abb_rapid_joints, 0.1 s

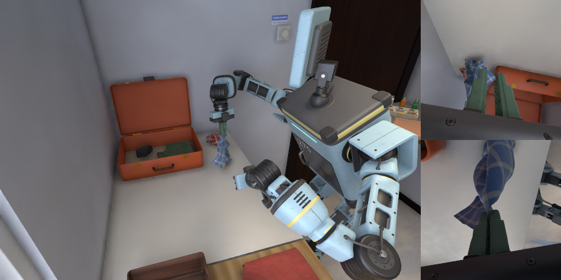R joints 142 62 -99 119 112 -87 -46, 428 -254 212, -3 18 -98, -98 -22 -1, 2. L joints 95 47 -55 116 102 -71 -27, 460 89 192, 0 -71 -71, 100 0 0, 12. Torso joints 368. Base. Camera 734 720 773, -21 -84 -50, -97 26 -3
T_ROB_R: MoveAbsJ [142.1,61.8,-98.5,118.7,111.8,-86.9,-45.7], vmax, fine, tool0;
T_ROB_R: g_MoveTo 2.1;
T_ROB_L: MoveAbsJ [94.9,46.9,-55.2,116.2,101.5,-70.9,-27.4], vmax, fine, tool0;
T_ROB_L: g_MoveTo 11.7;
Set_torso [368.0];
Set_base [0.0,0.0,0.0];

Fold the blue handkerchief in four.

T_ROB_R: MoveAbsJ [142.9,59.8,-94.6,113.7,118.0,-86.8,-43.7], vmax, fine, tool0;
T_ROB_R: g_MoveTo 0.3;
T_ROB_L: MoveAbsJ [94.9,46.9,-55.2,116.1,101.5,-70.8,-27.5], vmax, fine, tool0;
Set_base [0.1,-0.1,0.0];
